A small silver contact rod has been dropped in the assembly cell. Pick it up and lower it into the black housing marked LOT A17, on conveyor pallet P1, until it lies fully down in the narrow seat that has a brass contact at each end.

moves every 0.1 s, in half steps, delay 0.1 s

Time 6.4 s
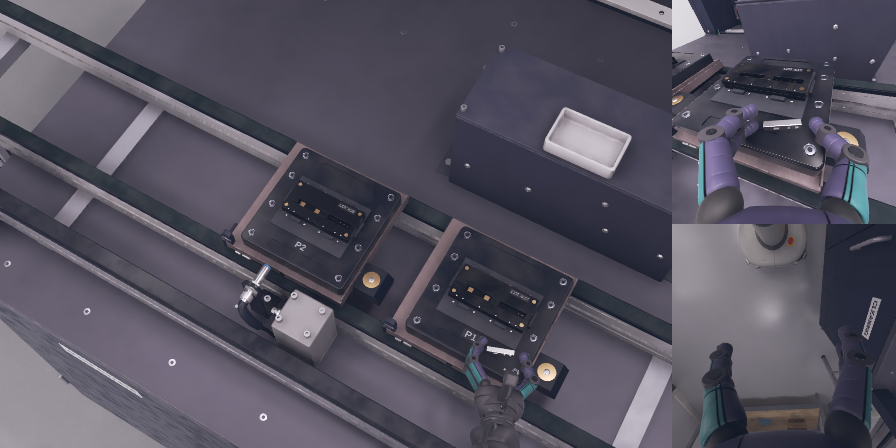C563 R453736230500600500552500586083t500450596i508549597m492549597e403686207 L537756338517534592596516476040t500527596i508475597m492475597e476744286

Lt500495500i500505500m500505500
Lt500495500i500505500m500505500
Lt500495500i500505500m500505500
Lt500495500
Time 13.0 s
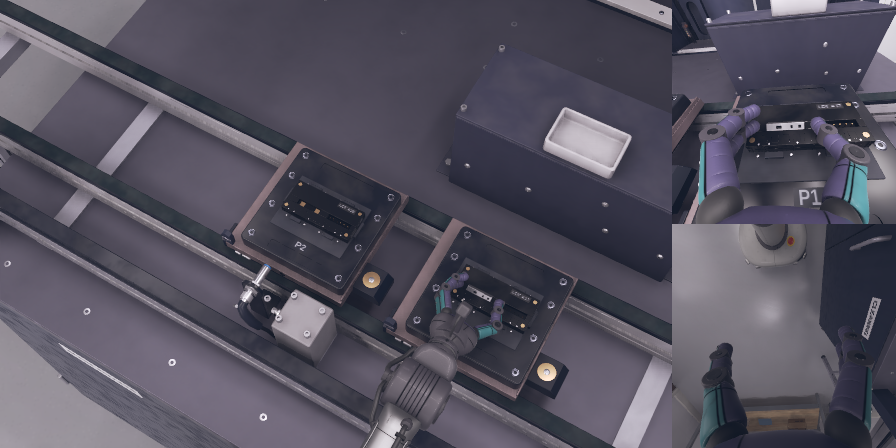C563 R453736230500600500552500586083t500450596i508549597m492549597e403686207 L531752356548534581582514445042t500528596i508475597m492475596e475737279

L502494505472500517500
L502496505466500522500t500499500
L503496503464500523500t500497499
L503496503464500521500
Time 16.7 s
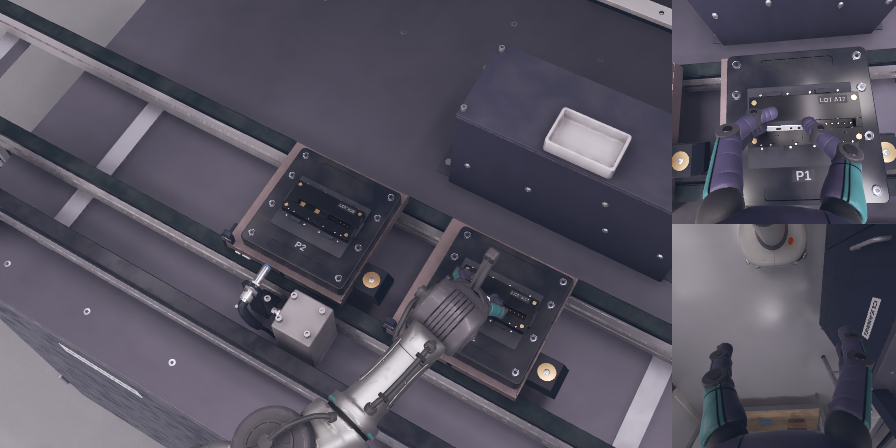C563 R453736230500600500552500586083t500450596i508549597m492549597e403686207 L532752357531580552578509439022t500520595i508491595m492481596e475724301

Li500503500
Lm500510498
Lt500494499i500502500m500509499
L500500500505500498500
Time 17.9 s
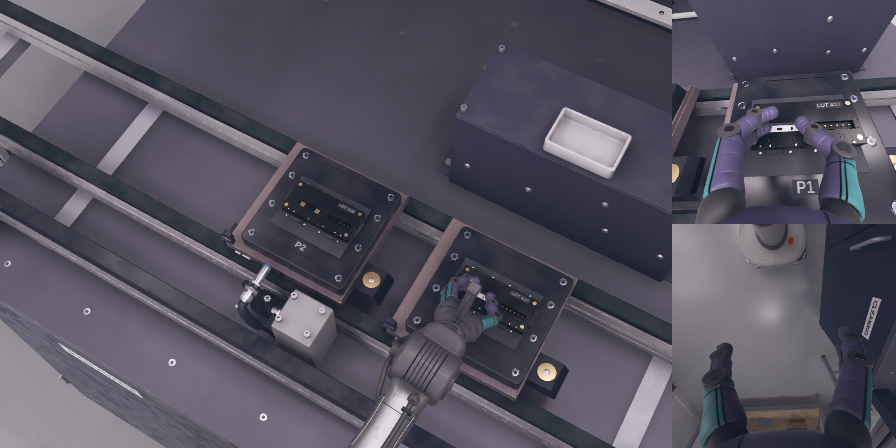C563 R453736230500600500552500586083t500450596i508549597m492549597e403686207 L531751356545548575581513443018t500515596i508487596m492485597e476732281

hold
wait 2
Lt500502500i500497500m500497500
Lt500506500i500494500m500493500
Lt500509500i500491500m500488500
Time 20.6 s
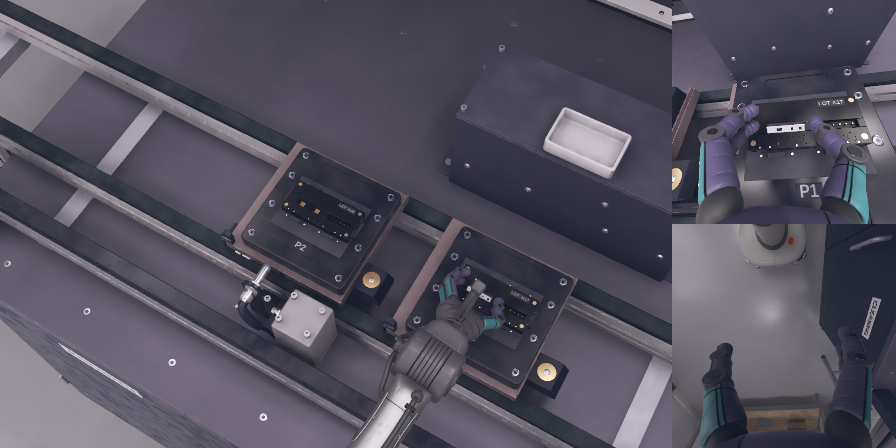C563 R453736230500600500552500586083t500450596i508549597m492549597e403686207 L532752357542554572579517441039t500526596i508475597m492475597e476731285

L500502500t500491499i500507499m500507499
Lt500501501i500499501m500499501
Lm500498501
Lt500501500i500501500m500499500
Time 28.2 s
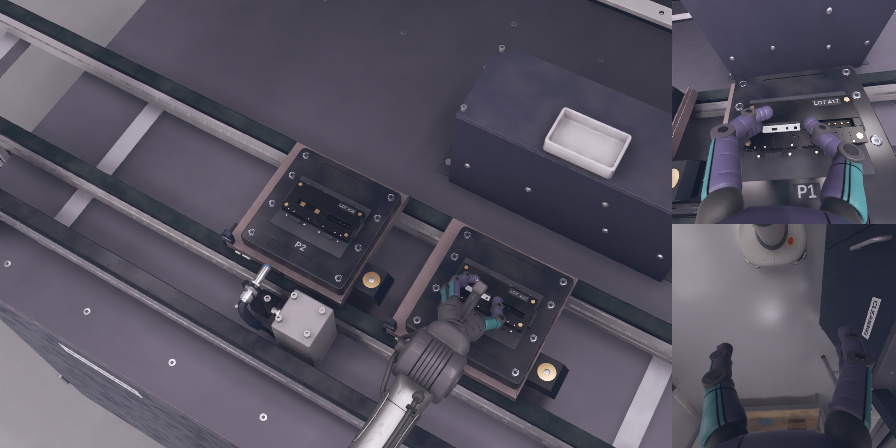C563 R453736230500600500552500586083t500450596i508549597m492549597e403686207 L532752357542554572579517441030t500523596i508484596m492478597e476731285

Lt500502500
Lm500499500
Lm500499500
L500500500505500498500t500501500
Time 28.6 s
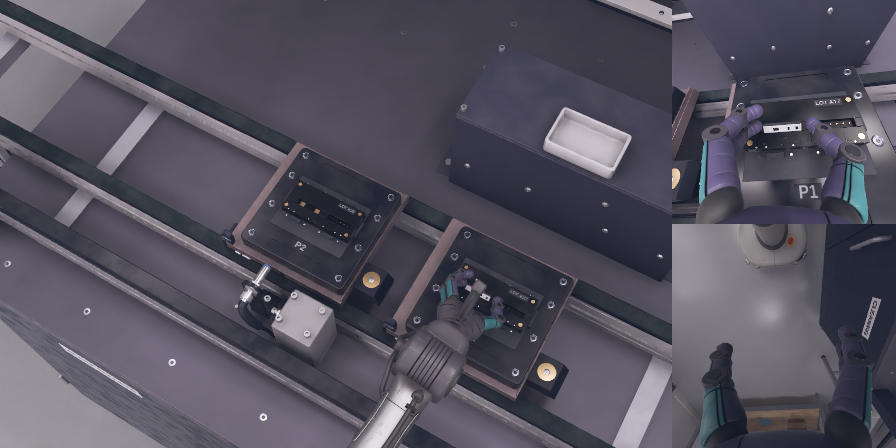C563 R453736230500600500552500586083t500450596i508549597m492549597e403686207 L532752357542554572579517441036t500524596i508477597m492477597e476731285

L500498500511500493500
L497498501518500485500t500501500
L496500500526500482500
L494502500528500483500
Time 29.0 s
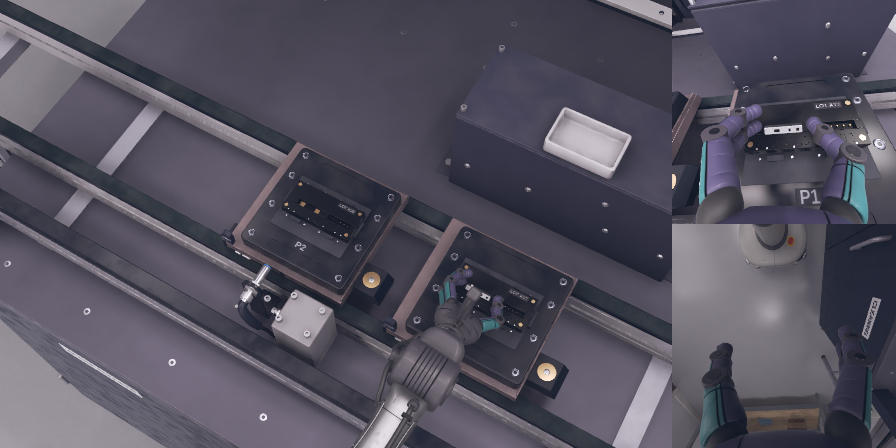C563 R453736230500600500552500586083t500450596i508549597m492549597e403686207 L532752357547540579581517443037t500525596i508477597m492476597e476734281

L496502499523500485500
L498502499514500490500
L499504502
hold
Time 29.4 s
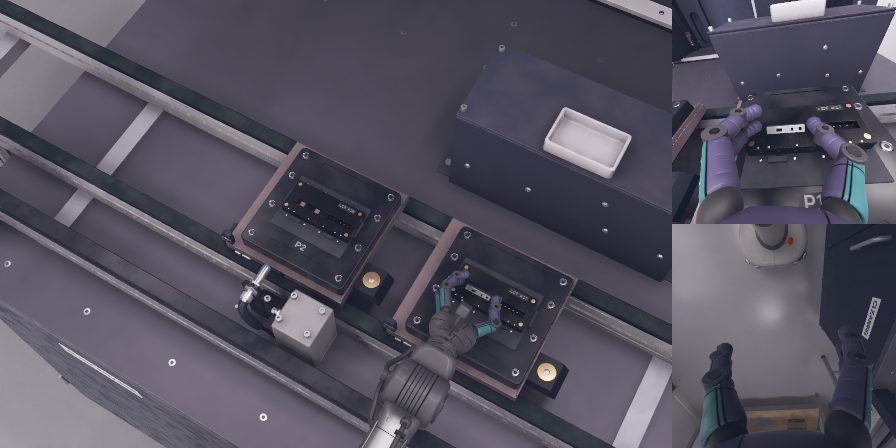C563 R453736230500600500552500586083t500450596i508549597m492549597e403686207 L531752357549528583582518445037t500525596i508477597m492476597e475738278

Lt500499500
Li500501500m500501500
L500502500t500495500i500505500m500505500
hold
Li500505500m500505500
Lt500495500m500504500
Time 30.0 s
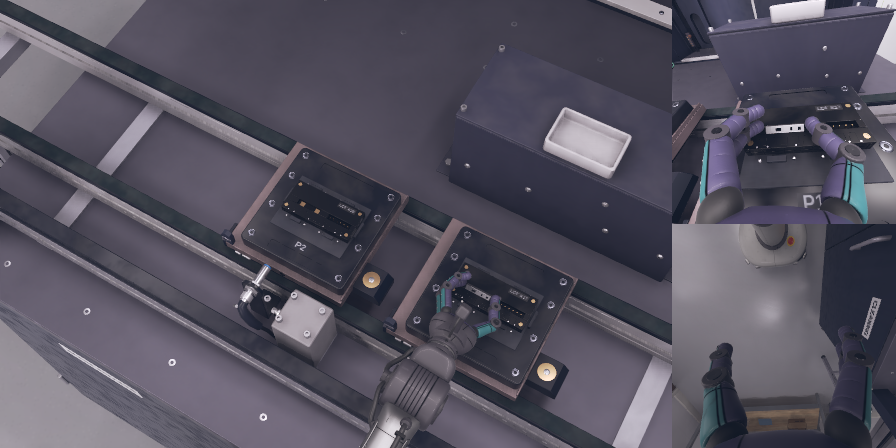C563 R453736230500600500552500586083t500450596i508549597m492549597e403686207 L531752357549527583582518445030t500522596i508480597m492480597e475738278

Lt500496499i500502499
Lt500493499i500504499m500505499
hold
Lt500493498i500504499m500507498
Lm500508498
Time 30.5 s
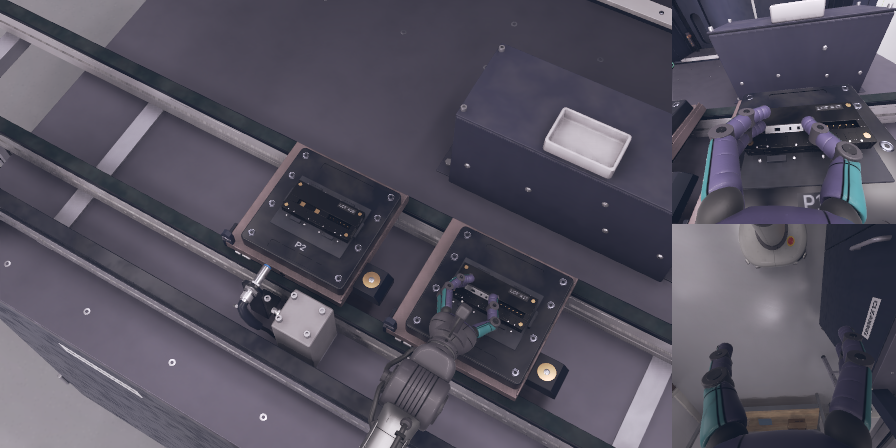C563 R453736230500600500552500586083t500450596i508549597m492549597e403686207 L531753357549528583582518445026t500520596i508485596m492480597e475738278

Li500503500m500509498
hold
L500498500t500494499i500501500
L499496497
L499494497t500495499i500499500m500508498
L497494497t500497500i500498501m500506499
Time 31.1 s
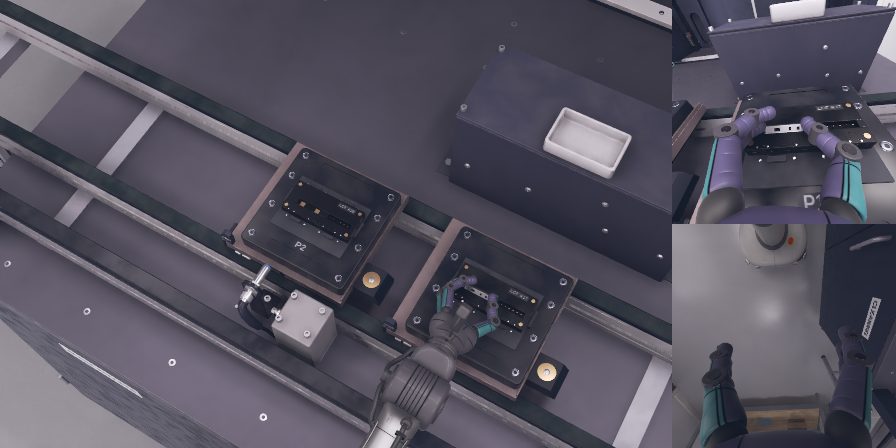C563 R453736230500600500552500586083t500450596i508549597m492549597e403686207 L531752357549528583582518445024t500519596i508488595m492480597e475738278

L496496494e500508496
L496500494t500496499i500499500e500510496
L496502494t500495499e498500493
L496504494i500501500m500503500
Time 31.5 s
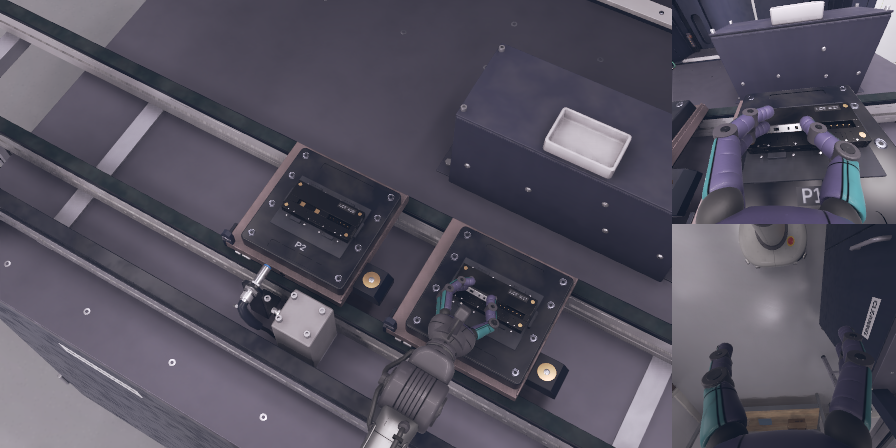C563 R453736230500600500552500586083t500450596i508549597m492549597e403686207 L531752355549528583582518445022t500519596i508486596m492483597e475739277

hold
L494506498
Lt500498500i500499500m500503499
Lt500498500
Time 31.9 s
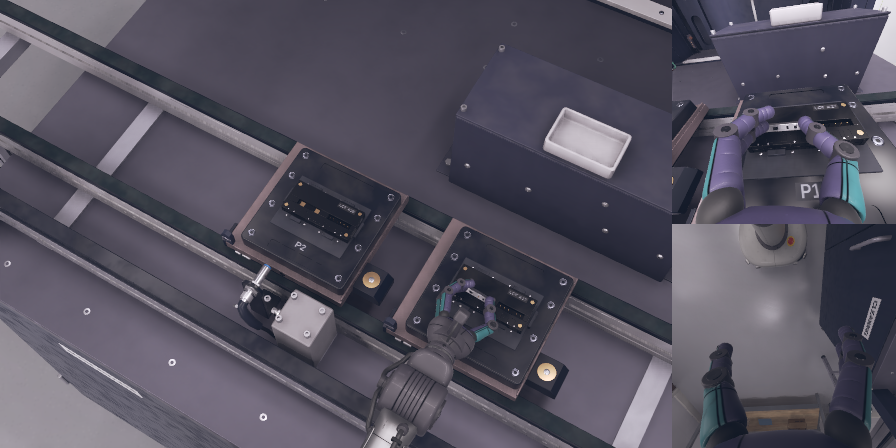C563 R453736230500600500552500586083t500450596i508549597m492549597e403686207 L530752355549528583582518445022t500518596i508487596m492483597e474738276

L500502500m500502499
Lt500498499i500499500
hold
hold
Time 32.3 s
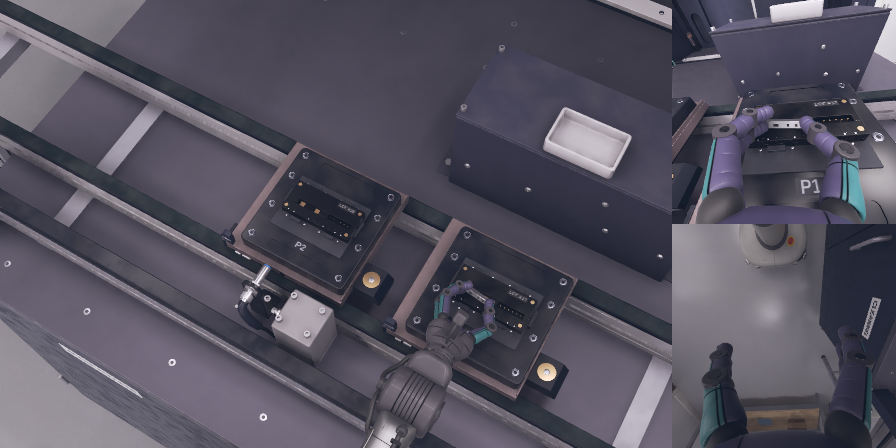C563 R453736230500600500552500586083t500450596i508549597m492549597e403686207 L530752355549528583582518445023t500519596i508486596m492482597e474739276

Lt500497499
Lt500495499i500502500m500504499
hold
hold
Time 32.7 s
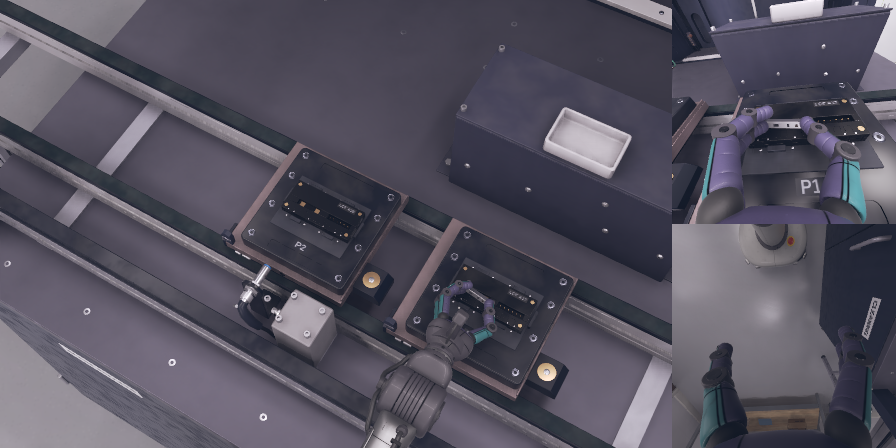C563 R453736230500600500552500586083t500450596i508549597m492549597e403686207 L530752355549528583582518445023t500519596i508486596m492482597e474739276

L500500500500496500500
L502498501502492501500
L503498503504486500500
L503500503504482500500t500497499i500499500
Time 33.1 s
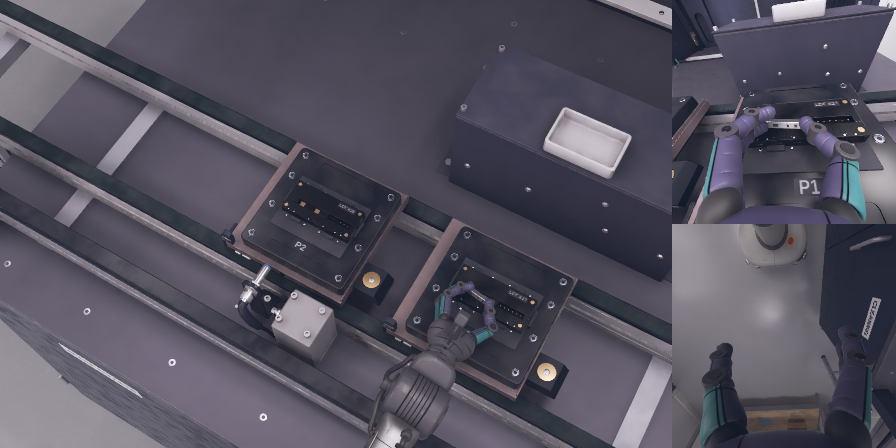C563 R453736230500600500552500586083t500450596i508549597m492549597e403686207 L530752355545527585584519449022t500518596i508487596m492482597e474744277

L501502503504482500500t500498500i500498500m500503500
L501500503504486500500t500499500m500501500
L501500503503490499500
L501500503503494499500m500499500
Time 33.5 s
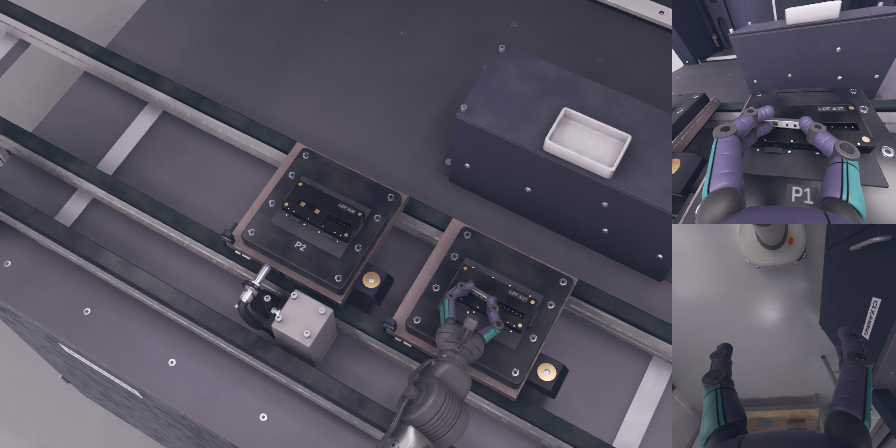C563 R453736230500600500552500586083t500450596i508549597m492549597e403686207 L531752355535524590589520460021t500518596i508486596m492485596e474749281

Lt500499500i500499500
hold
hold
hold
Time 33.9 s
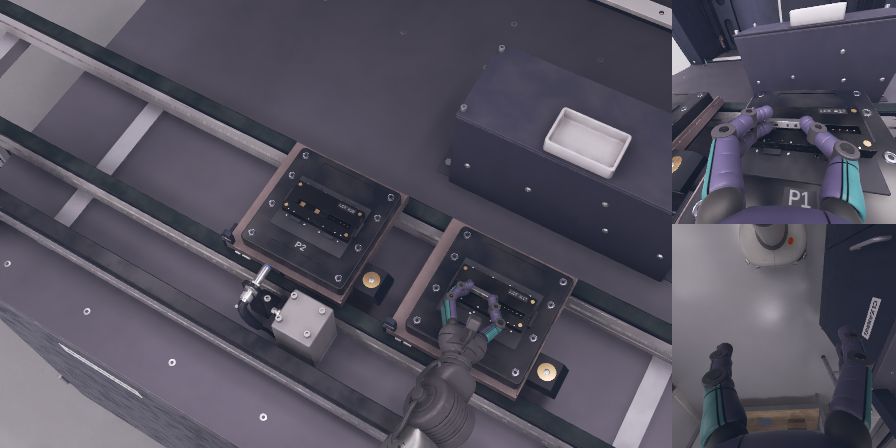C563 R453736230500600500552500586083t500450596i508549597m492549597e403686207 L531752355534523591590520462022t500519596i508485596m492485596e474750281

hold
hold
L500500500500496500500
L500500500499494497500
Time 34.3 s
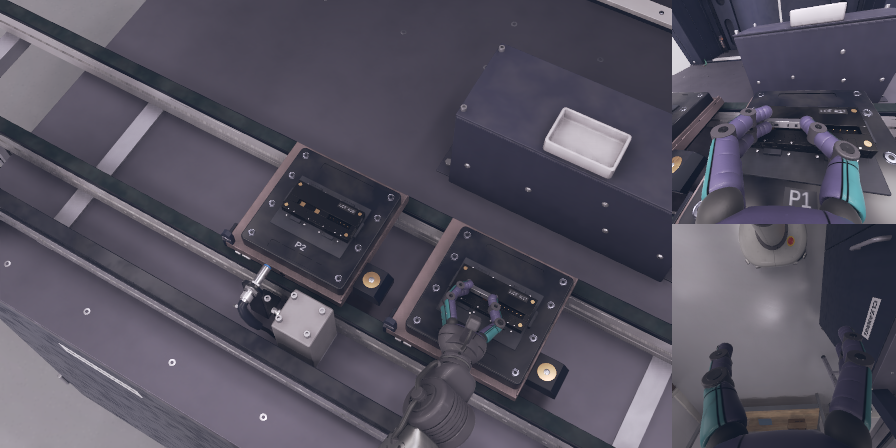C563 R453736230500600500552500586083t500450596i508549597m492549597e403686207 L531752355533523592591520463022t500519596i508485596m492485596e474750282

L498502499499496497500
L498502499501496498500
hold
hold
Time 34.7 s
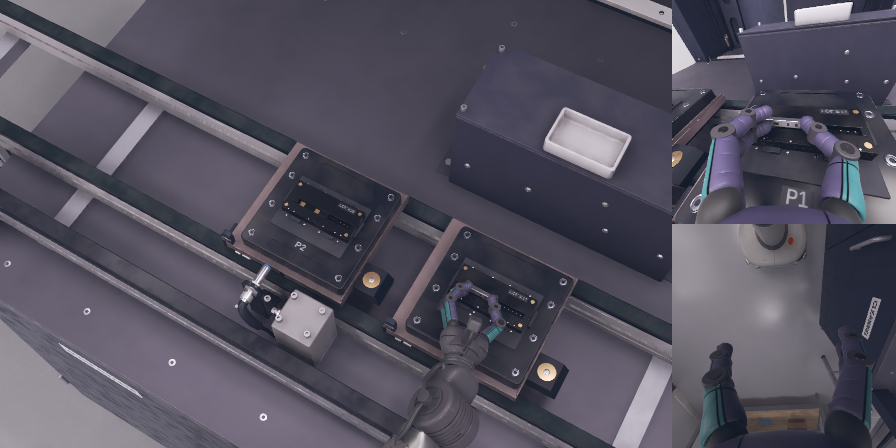C563 R453736230500600500552500586083t500450596i508549597m492549597e403686207 L531753355530523593592519466023t500519596i508485596m492485596e474751283

hold
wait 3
L500500500499498502500
L499498502501496503500
L499498502t500500499i500498501m500498501
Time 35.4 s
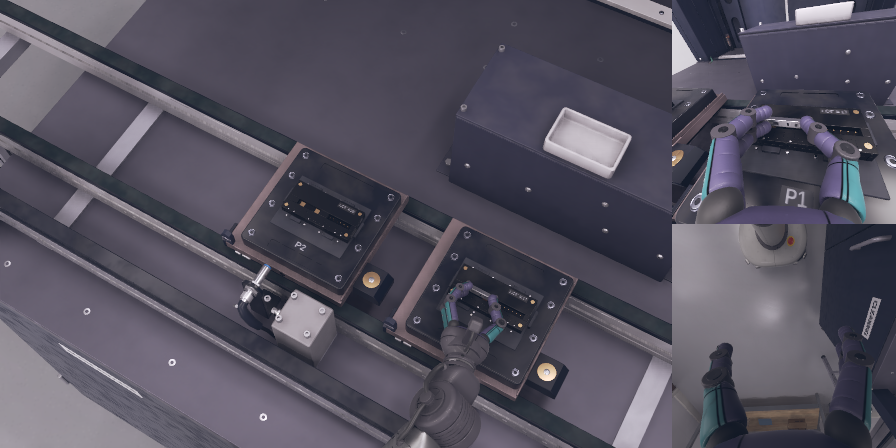C563 R453736230500600500552500586083t500450596i508549597m492549597e403686207 L531753355529523593592520467023t500519596i508485596m492484596e474751283

Lt500503500i500494501m500494501
Lt500505500i500492500m500492500
Lt500505500i500493500
L500500500t500505500
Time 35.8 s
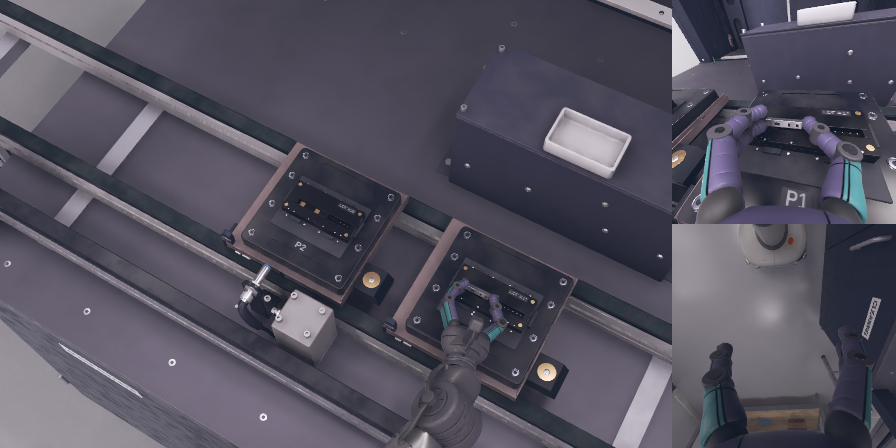C563 R453736230500600500552500586083t500450596i508549597m492549597e403686207 L531752355528523593592520467032t500522596i508479597m492478597e474751283

Lm500498500
Lt500504500
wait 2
L499482497t500504500i500499500m500499500
L495462496
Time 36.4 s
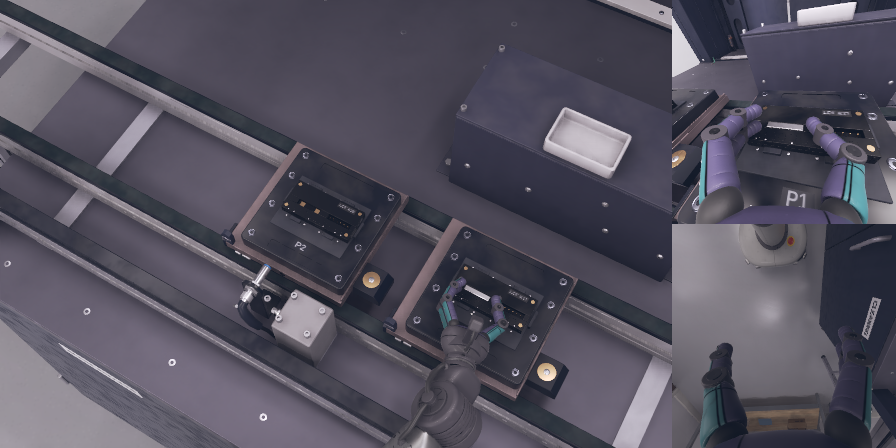C563 R453736230500600500552500586083t500450596i508549597m492549597e403686207 L531751355528523593592520467038t500526596i508476597m492476597e474750283

L486448493t500501500
L476442489t500499500
L468444484t500498500
L465452480
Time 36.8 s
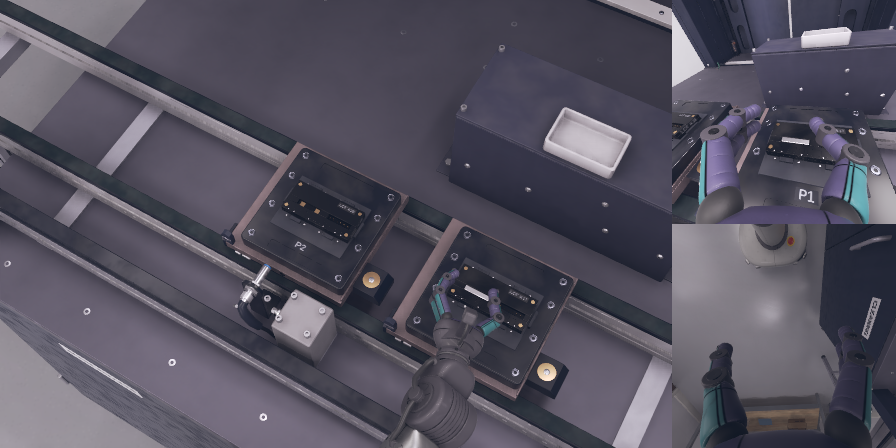C563 R453736230500600500552500586083t500450596i508549597m492549597e403686207 L526740353528523593592520467039t500527596i508476597m492476597e474743276

L468464484
L474476488
L488488493
L496494499
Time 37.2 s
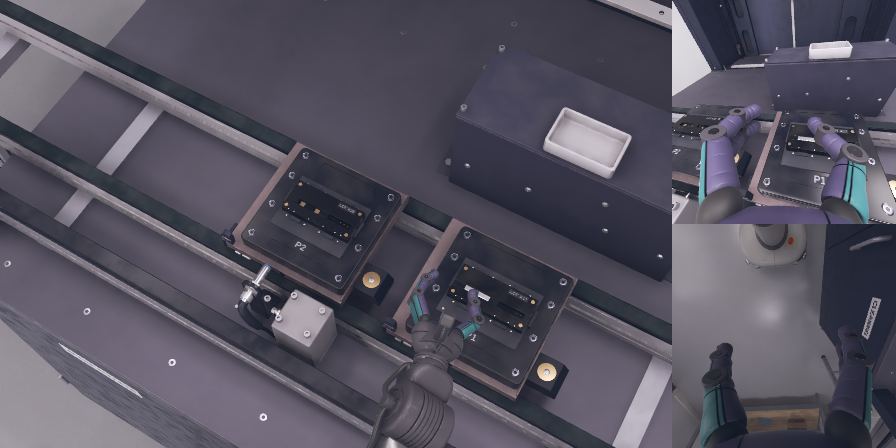C563 R453736230500600500552500586083t500450596i508549597m492549597e403686207 L521734350528523593592520467038t500526596i508476597m492476597e473739270

hold
hold
hold
hold
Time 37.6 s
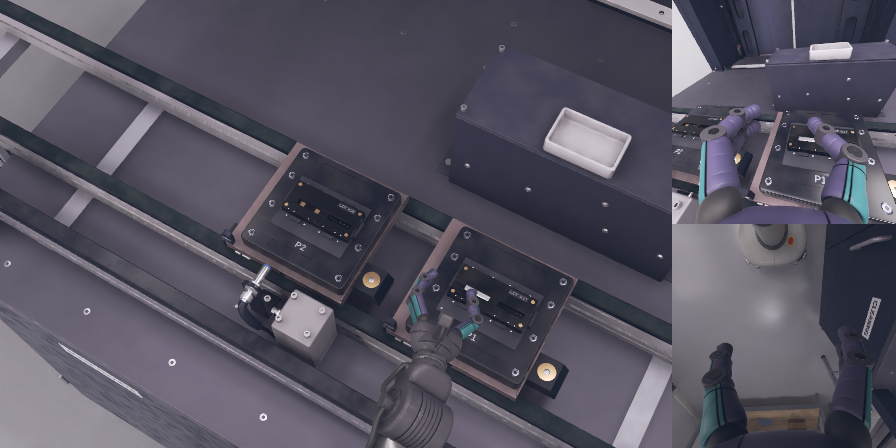C563 R453736230500600500552500586083t500450596i508549597m492549597e403686207 L521734350528523593592520467038t500526596i508476597m492476597e473739271

hold
hold
hold
hold
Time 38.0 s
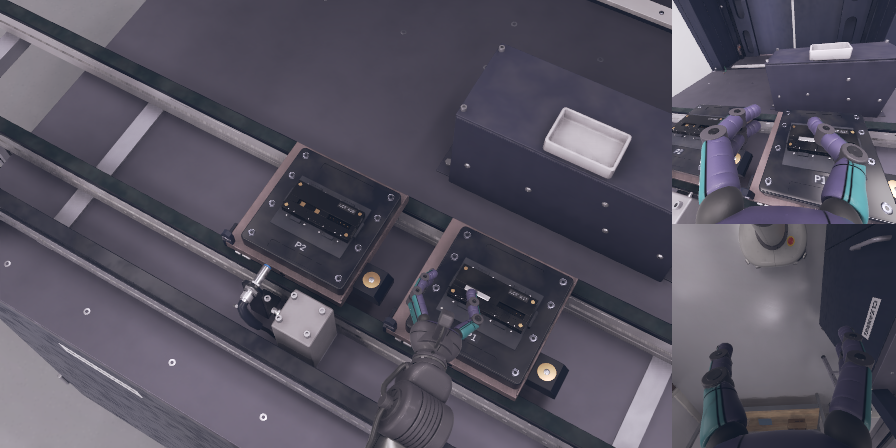C563 R453736230500600500552500586083t500450596i508549597m492549597e403686207 L521734350528523593592520467038t500526596i508476597m492476597e473739271

done
